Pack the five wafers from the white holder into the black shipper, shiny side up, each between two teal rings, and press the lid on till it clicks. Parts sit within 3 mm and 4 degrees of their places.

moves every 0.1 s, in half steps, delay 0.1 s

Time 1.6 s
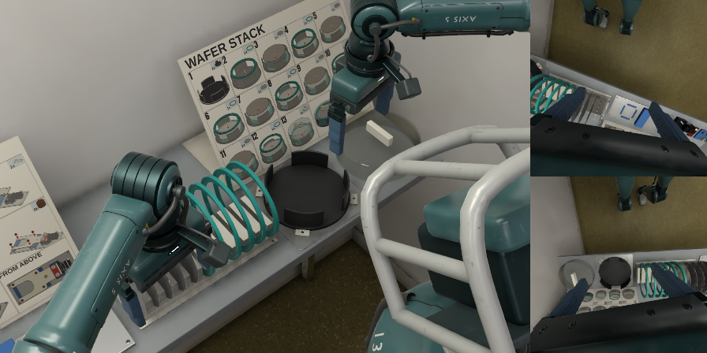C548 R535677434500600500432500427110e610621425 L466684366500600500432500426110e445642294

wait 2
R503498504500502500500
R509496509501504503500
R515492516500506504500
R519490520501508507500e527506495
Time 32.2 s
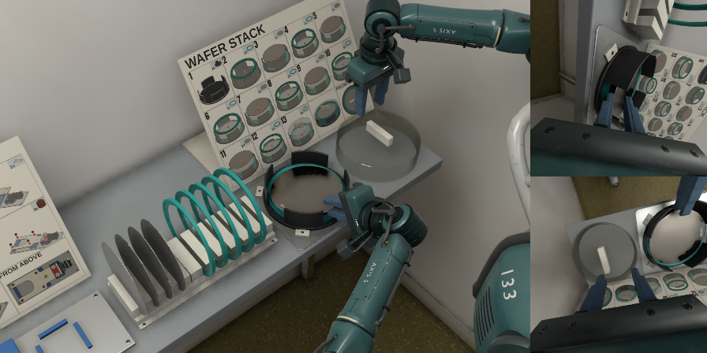C548 R550722495500600500421500438044e624669477 L528748454449554567468416544018e522731352

L512478472490510525500
L503478471487510530500
L495480469486512531500
L486482469485512533500
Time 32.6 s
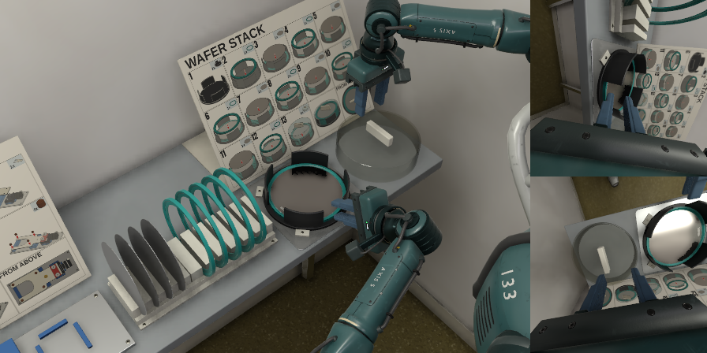C548 R550722495500600500421500438044e624669477 L531743448445550567484415551018e519730350

L477486473485512533500
L472490477485512533500
L469492478485512533500e461472487
L469490478485512533500
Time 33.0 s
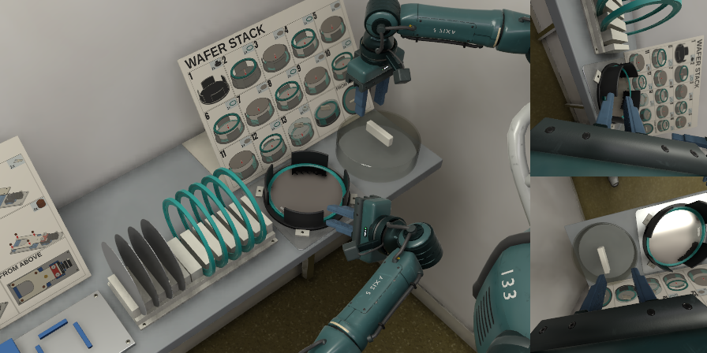C548 R550722495500600500421500438044e624669477 L526740442440543567510421560018e512726348

L467490477484512532500
L469492478484512532500
L469492478486512531500
L468492479486512531500
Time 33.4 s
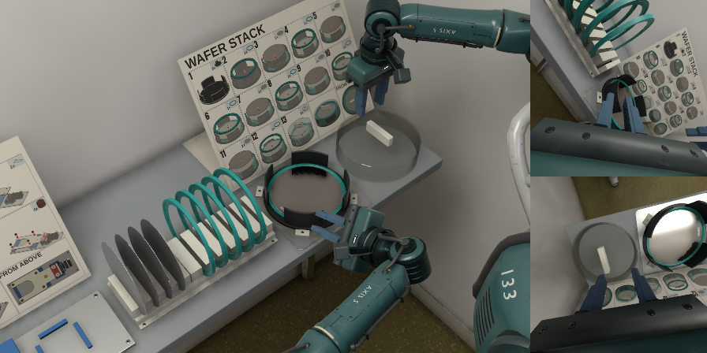C548 R550722495500600500421500438044e624669477 L520738436436535568534434567018e504720344

L470490480485514533500
L471492479485514533500
L471492479485512533500
L469492478486512531500
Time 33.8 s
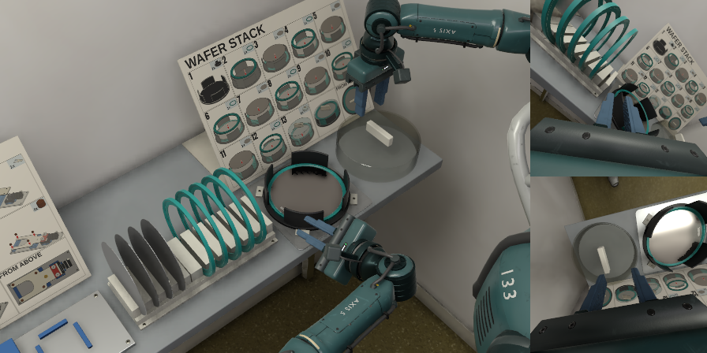C548 R550722495500600500421500438044e624669477 L513736432435527571555452568018e497715338

L471490479486512531500
L471492479485512533500
L473492480485512533500
L471492483487512530500
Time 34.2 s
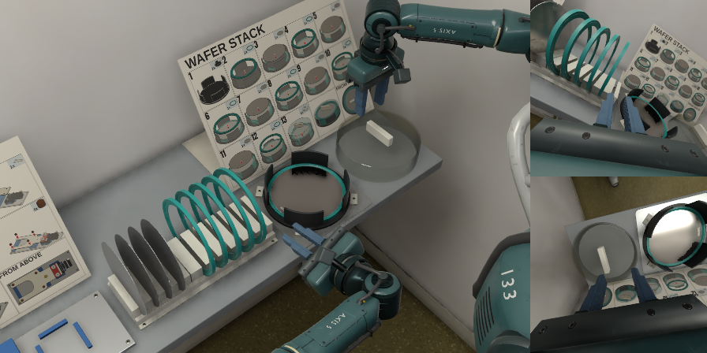C548 R550722495500600500421500438044e624669477 L507734427436519575571475566018e491708332

L471494490488512528500
L469496501490508522500e485468489
L467500513492504514500
L469502521496502507500
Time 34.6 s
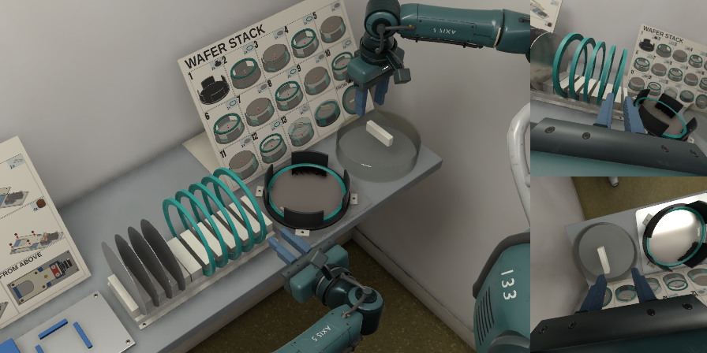C548 R550722495500600500421500438044e624669477 L500733425439513578579496562018e487702328

L477504524
L483504522
L487502518
L494502510
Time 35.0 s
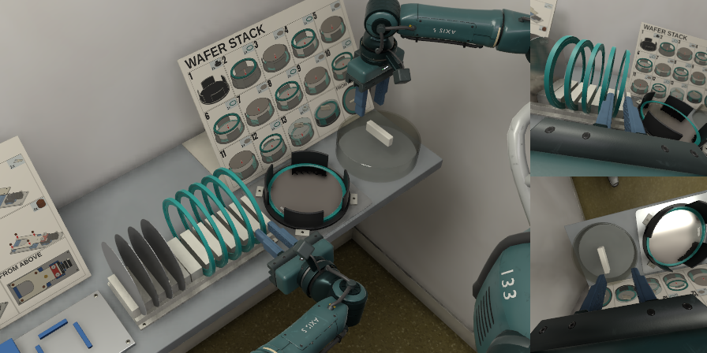C548 R550722495500600500421500438044e624669477 L495733430439512579579500561018e487700329

L498500503
hold
hold
L500500500500500500482
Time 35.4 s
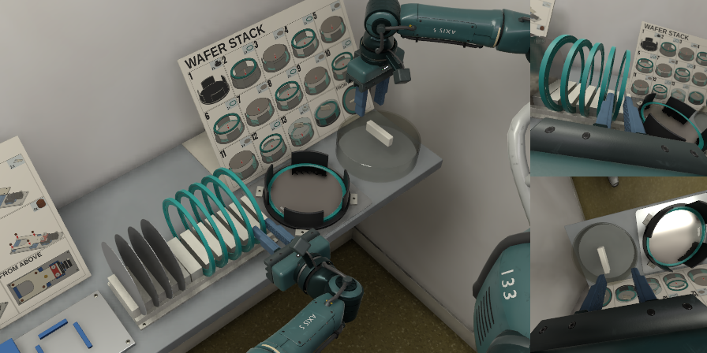C548 R550722495500600500421500438044e624669477 L494733431440512579579500561018e487700330

hold
hold
hold
hold
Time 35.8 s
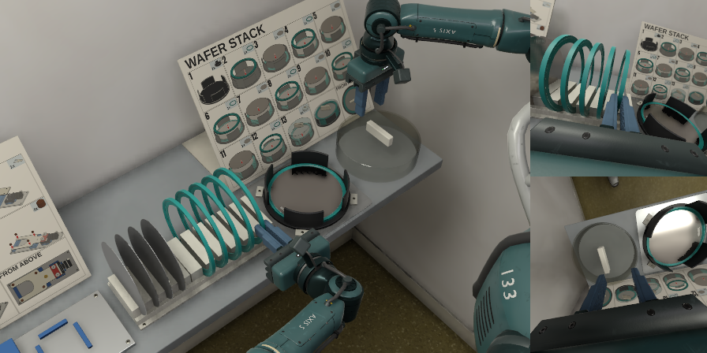C548 R550722495500600500421500438044e624669477 L494733431440512579579500561006e487700330

hold
L500494500
L502482501
L502458501
L500432500
L499412502e485448494
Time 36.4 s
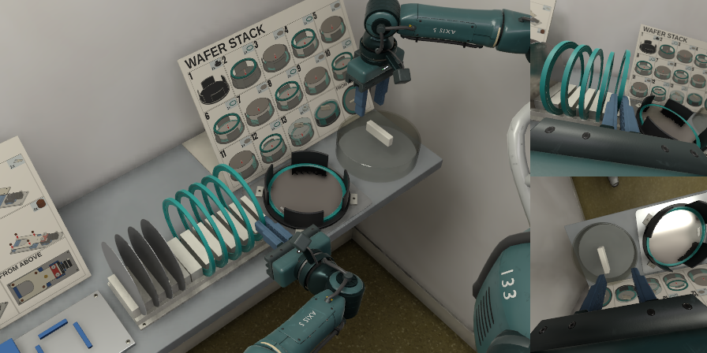C548 R550722495500600500421500438044e624669477 L494729431439512579579500561006e486698330

L499400502e488440497
L502400501504500498500e490446494
L507408504510498490500e494458499
L516434509515498481500e501482510
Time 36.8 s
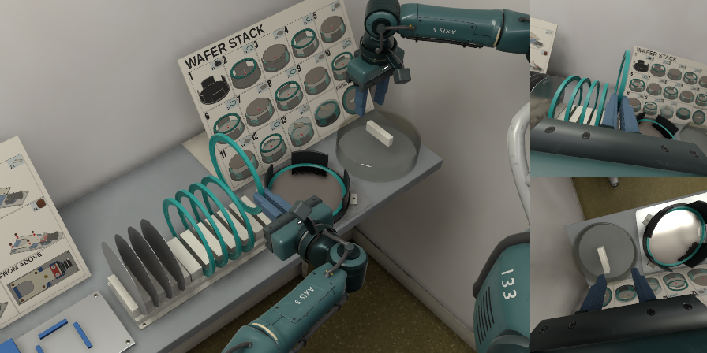C548 R550722496500600500421500438044e624669477 L494709431440512579579499561006e484686328

L526468515519496474500
L531500518523496472500
L531518518524496470500
L529526517524496470500
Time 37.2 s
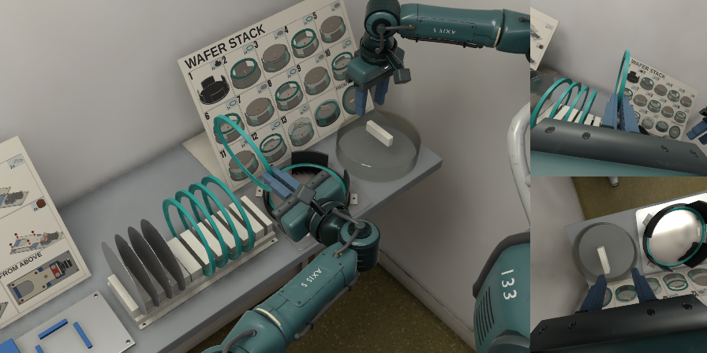C548 R550722495500600500421500438044e624669477 L499700434440512579576476561006e485687332

L528530516523496472500
L528532516523496472500
L528532516524496470500
L527532518524496470500
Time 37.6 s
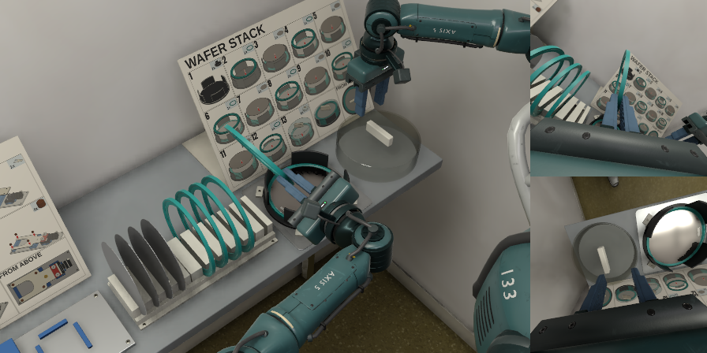C548 R550722495500600500421500438044e624669477 L505707438440511579566450557006e489698337

L525532517523496472500
L527532518523496472500
L527532518523496472500e528540516
L525532517521496471500
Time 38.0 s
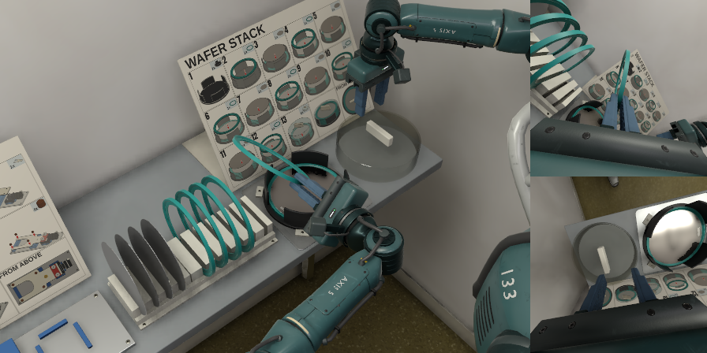C548 R550722495500600500421500438044e624669477 L511714441440510579550428547006e495709341

L525532517521498471500
L526532519524498470500
L526532519524496470500
L527532518523496472500
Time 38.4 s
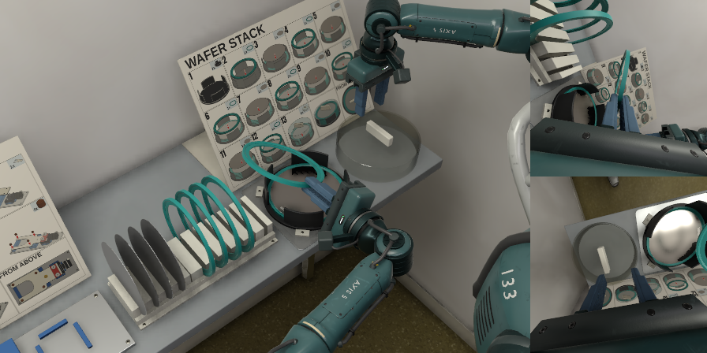C548 R550722495500600500421500438044e624669477 L516721445440510580531411534006e501717343

L525532517523496472500
L524532518521496471500
L524532518520496473500e533526510
L523530516518498476500
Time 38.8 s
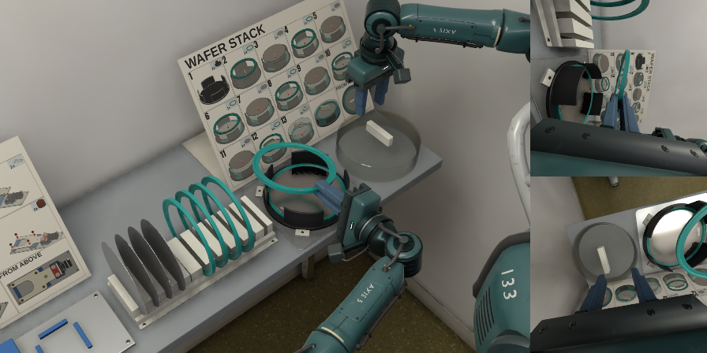C548 R550722495500600500421500438044e624669477 L522728450440509579509402519006e510726346

L523530516514498483500
L522528515509498489500
L518522513
L509512508501500498500
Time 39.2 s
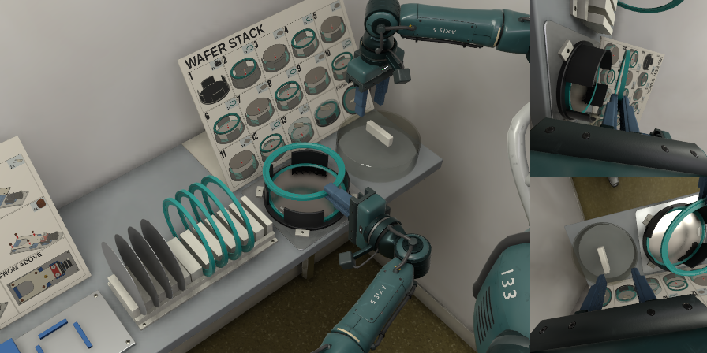C548 R550722495500600500421500438044e624669477 L527734453440509579495400508006e517730348

hold
L500502500
hold
hold
hold
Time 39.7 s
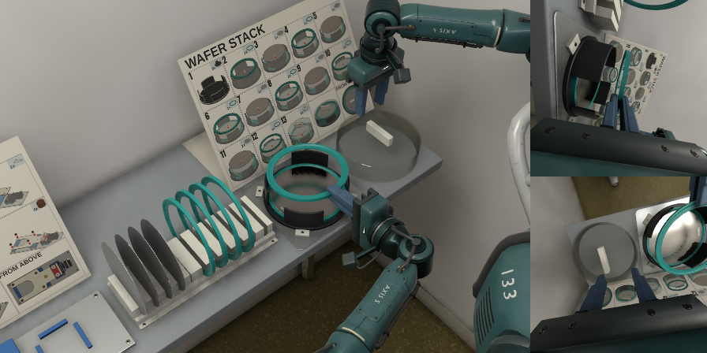C548 R550722495500600500421500438044e624669477 L528736454440509579495400507006e518731349

L500506500
L500512500
L502522501498500499500
L502530501
L500536500
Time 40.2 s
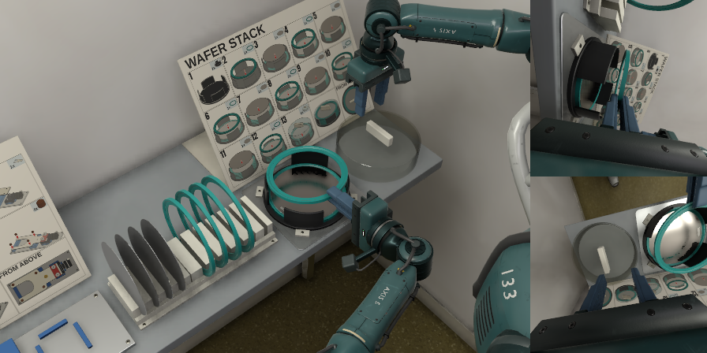C548 R550722495500600500421500438044e624669477 L528738454440510579494400508006e519732348

L500534500
L500530500
L500526500
L500520500
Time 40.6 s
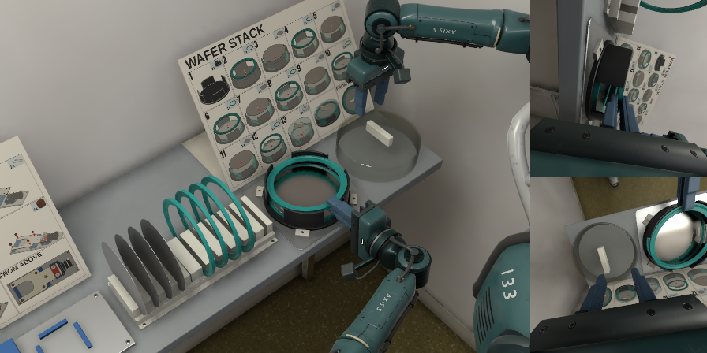C548 R550722495500600500421500438044e624669477 L528746454440510579494400508006e521733348

L500512500
hold
hold
hold
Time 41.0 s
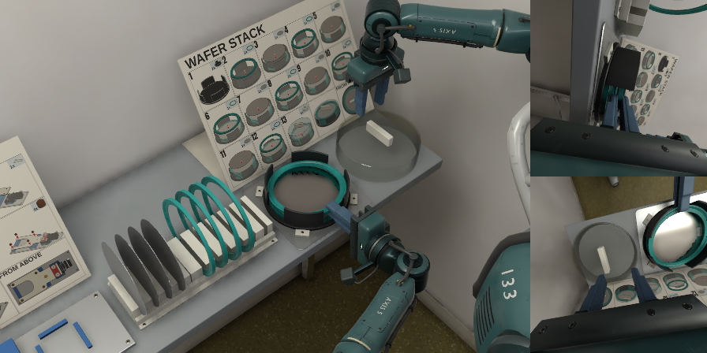C548 R550722495500600500421500438044e624669477 L528749454440510579494401508006e522734347

L500500500500500500510
L500500500500500500507
hold
hold
L505500496
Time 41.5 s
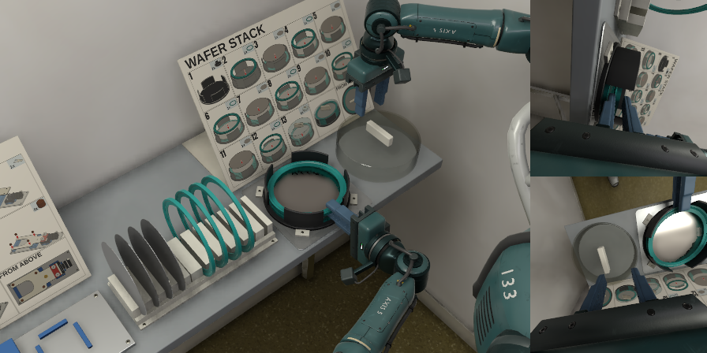C548 R550722495500600500421500438044e624669477 L528749454440510579494401508013e522734347

L511498485e495500497
L513498473
L509496461498500503500
L496494454492502509500
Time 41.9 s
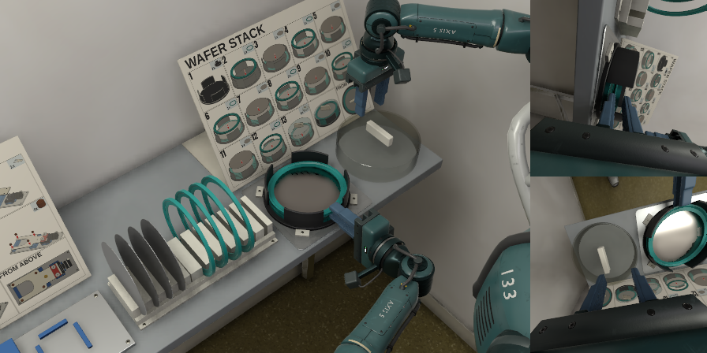C548 R550722496500600500421500438044e624669477 L530748451440510579494401508013e521735346

L471490454484502521500
L452488456480502527500
L444488456479504529500e441470462
L446490457476504530500
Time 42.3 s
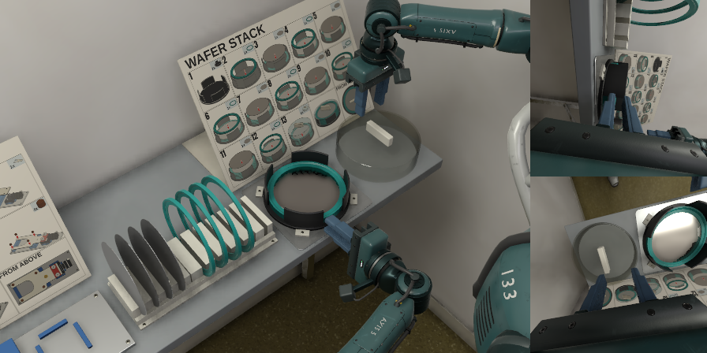C548 R550722495500600500421500438044e624669477 L525746441439510579508402519013e513733338

L445488459476504530500
L445488459477504528500
L445488459479504529500
L445488459478504531500e455458458
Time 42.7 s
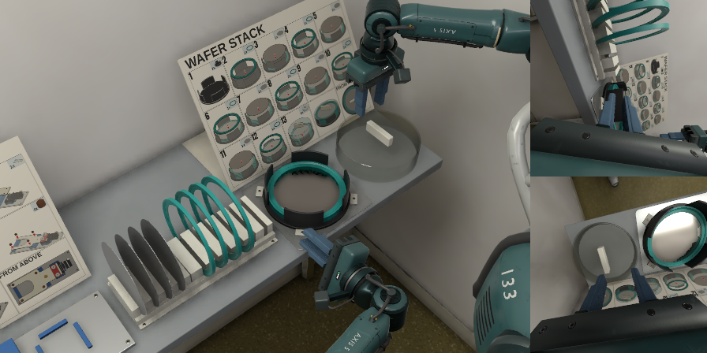C548 R550722495500600500421500438044e624669477 L513744432440511579529411535013e501726329

L445488459478504531500e457454459
L445488459477504528500e461454455
L445488459477504528500e467456453
L443488458478504531500e471454454
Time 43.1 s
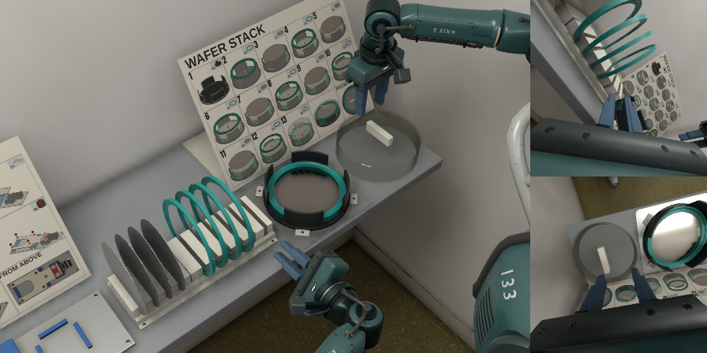C548 R550722495500600500421500438044e624669477 L501741423440511579549427547013e492717320

L445490459478504531500
L446488457477504528500
L446488457477504528500
L445488459477504528500
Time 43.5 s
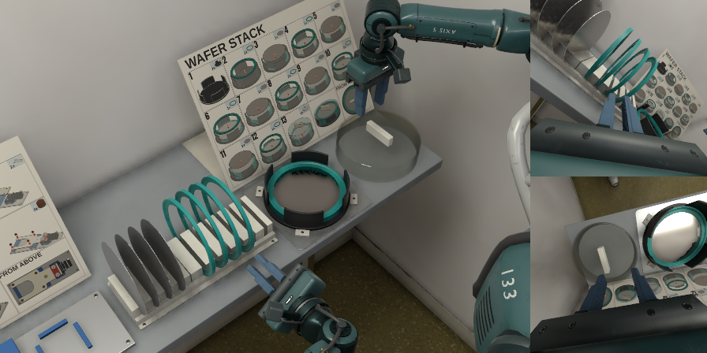C548 R550722495500600500421500438044e624669477 L489739414440512579565449557013e487707309

L445490459479504529500
L445488459479504529500e492456454
L447488460477504528500
L447488465478504526500
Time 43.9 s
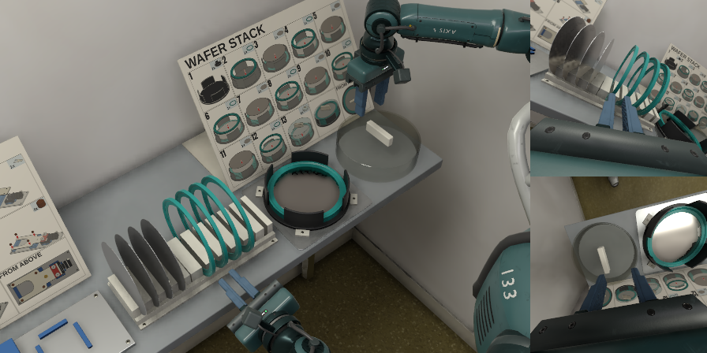C548 R550722495500600500421500438044e624669477 L477736405440512579575474561013e485698298

L449492473481504526500
L452496491486502520500
L458502513491500511500
L466504527
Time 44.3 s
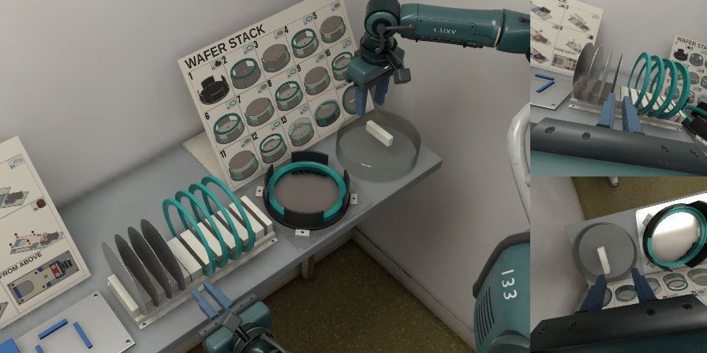C548 R550722495500600500421500438044e624669477 L466734399440512579579497561013e485692292

L473504526499500502500
L483504522
L488502516
L493502512
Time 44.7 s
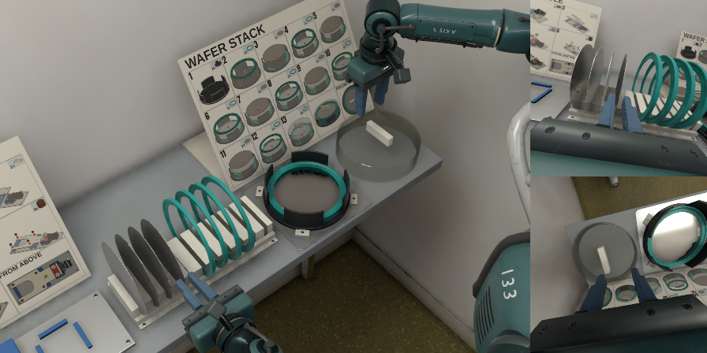C548 R550722495500600500421500438044e624669477 L460735404439512579579500561013e484692296

hold
L500500500
hold
hold
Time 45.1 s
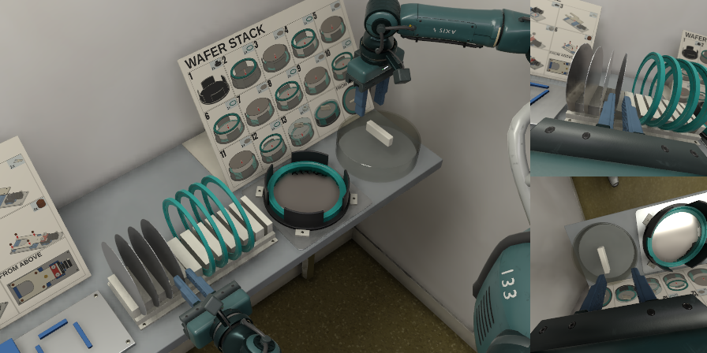C548 R550722495500600500421500438044e624669477 L459736406439512579579500561013e484693298

hold
L500500500500500500487
hold
hold
hold
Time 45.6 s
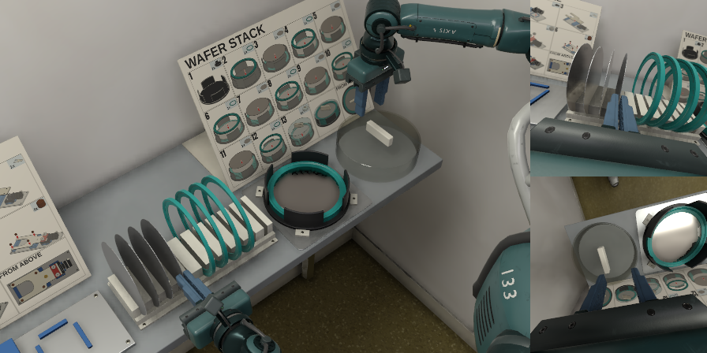C548 R550722495500600500421500438044e624669477 L459735406439512579579500561001e484693297

L500498500
L500486500e497484498
L500468500
L500440500
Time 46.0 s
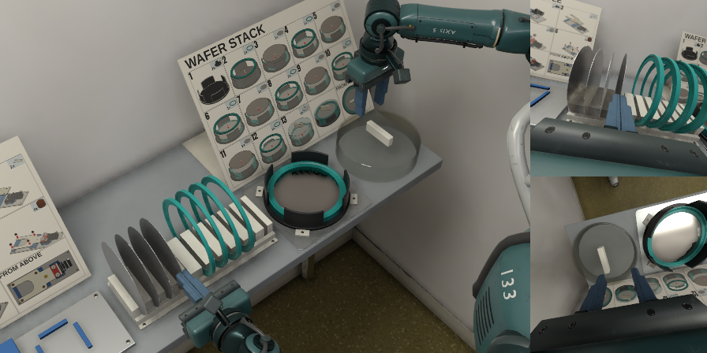C548 R550722495500600500421500438044e624669477 L459733406439512579579500561000e483691297

L500416500
L497398501
L499390502501500498500e500442479
Re500502500 L500390500503500495500e502440480
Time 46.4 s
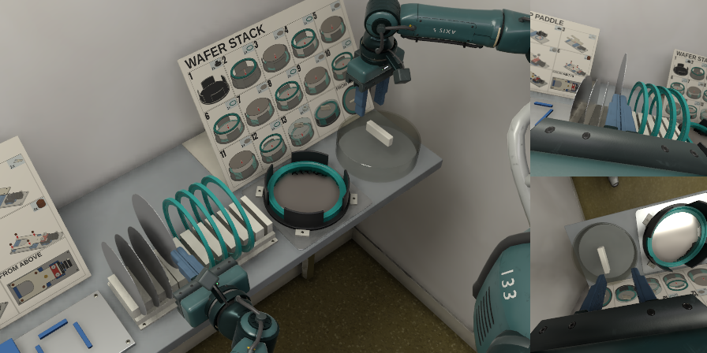C548 R550722495500600500421500438044e624669477 L459715406439512579579500561000e483683293

L500390500508498491500e506446482
Re500494500 L499392502515496481500e507454488
L504394505520496473500
L520404514522496469500
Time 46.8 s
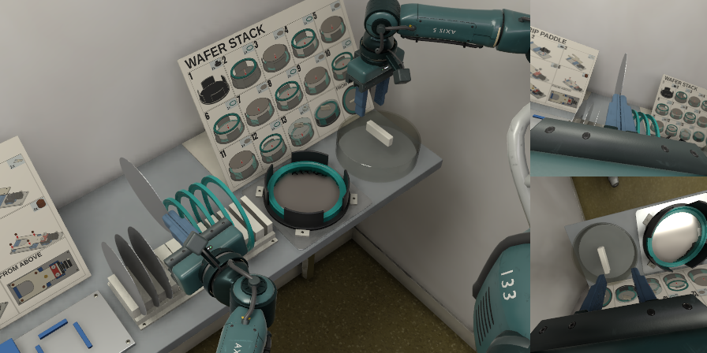C548 R550722496500600500421500438044e624669477 L459691406439512579577486562000e484671290

L538420526522494469500
L558464543522494469500
L572508551525494468500
L574540552525494468500e487524583
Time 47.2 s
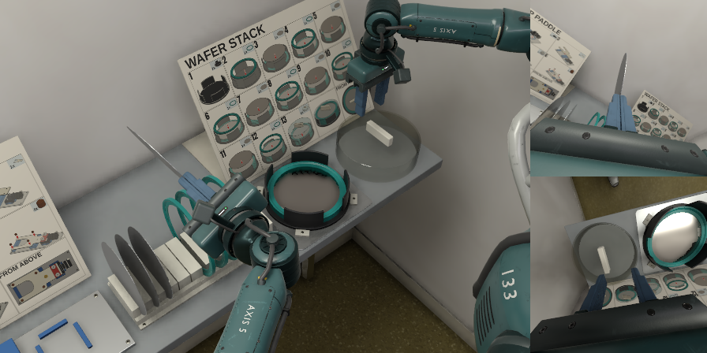C548 R551722495500600500421500438044e623668477 L469679413440514578568458560000e483665295

L572554551524494470500e489538584
L571560550522494469500e496548588
L570562547522496469500
L568560546522496469500
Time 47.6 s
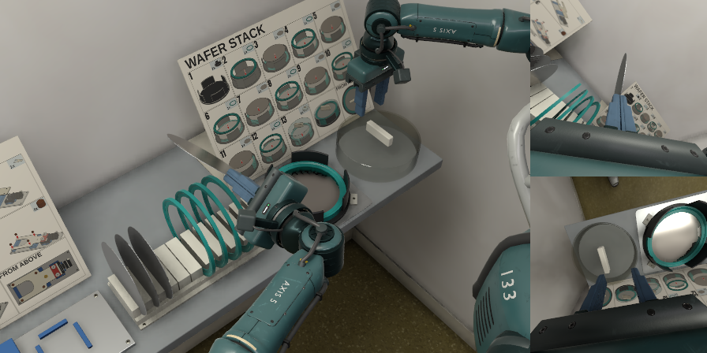C548 R550722495500600500421500438044e623669477 L485690424439514578553434553000e481673313

L568560546525494468500
L567564548522494469500
L567564548522496469500
L565566547522496469500e538568566
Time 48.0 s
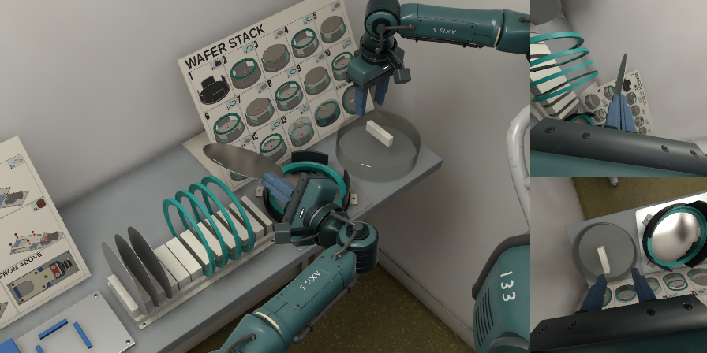C548 R550722496500600500421500438044e623669477 L499704434440515578533415542000e484688331

L564568546522496469500e546568561
L564568546524494470500e551572555
L562570545522494469500e555572548
L560570544522496469500e558566543
